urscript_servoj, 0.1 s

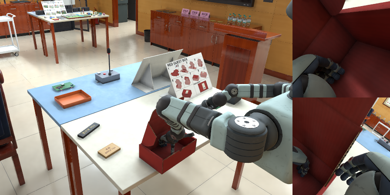R joints 64 43 103 99 35 24 -67, 555 -75 925, 3 38 -93, 96 26 13, 39, tips 13 13 104, 18 63 105, 4 66 105, -11 67 102. L joints 87 7 44 76 23 26 -24, 567 33 795, 0 -11 -99, -99 10 -1, 58, tips 7 -3 104, 17 -74 106, 3 -74 104, -11 -76 102. Torso joints 797. Base. Camera -233 752 1629, 73 -52 -45, -57 -82 2
servoj([1.1181, 0.7516, 1.7938, 1.7212, 0.6085, 0.4209, -1.1718]) # right
rq_move(132) # right
set_thumb([0.013, 0.013, 0.104]) # right
set_index([0.018, 0.063, 0.105]) # right
set_middle([0.004, 0.066, 0.105]) # right
set_ring([-0.011, 0.067, 0.102]) # right
servoj([1.5114, 0.1231, 0.7654, 1.3240, 0.4068, 0.4525, -0.4214]) # left
rq_move(70) # left
set_thumb([0.007, -0.003, 0.104]) # left
set_index([0.017, -0.074, 0.106]) # left
set_middle([0.003, -0.074, 0.104]) # left
set_ring([-0.011, -0.076, 0.102]) # left
set_torso([0.797])
set_base([0.000, 0.000, 0.0000])

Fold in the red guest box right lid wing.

servoj([1.1306, 0.7114, 1.7727, 1.7332, 0.6040, 0.4754, -1.1803]) # right
rq_move(134) # right
set_index([0.019, 0.062, 0.105]) # right
set_ring([-0.011, 0.066, 0.102]) # right
servoj([1.4913, 0.1175, 0.7601, 1.3134, 0.3940, 0.4546, -0.4228]) # left
set_thumb([0.013, -0.005, 0.104]) # left
set_index([0.017, -0.075, 0.106]) # left
set_middle([0.003, -0.075, 0.106]) # left
